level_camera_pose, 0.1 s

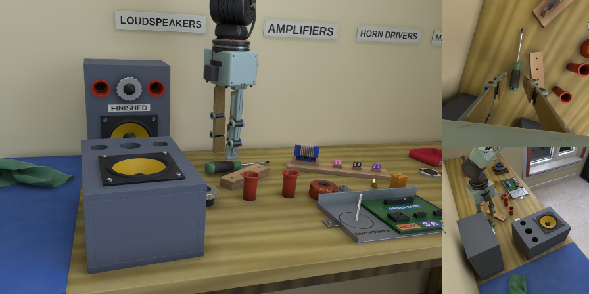R 27 298 925, 0 100 0, 53 0 -85, 50. Camera 369, 2 31 95, 100 -5 0
R507575481500600500553500415050

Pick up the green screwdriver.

hold
